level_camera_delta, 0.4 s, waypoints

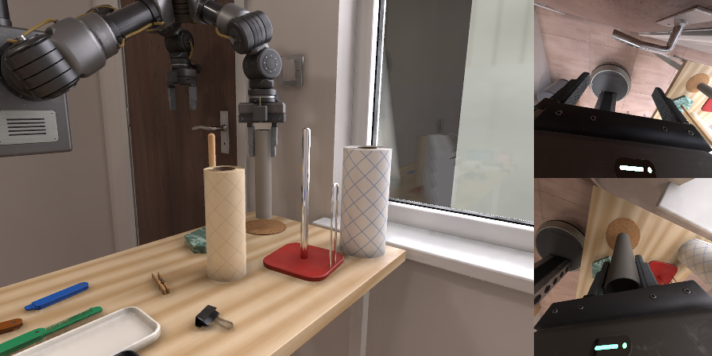R -10 102 860, 1 100 1, 99 -1 -15, 42. L -290 -14 1203, 0 100 0, 74 0 -68, 110. Camera 302, 0 19 98, 100 0 0

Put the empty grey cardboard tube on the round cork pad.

R500526501500501501498 L501500500
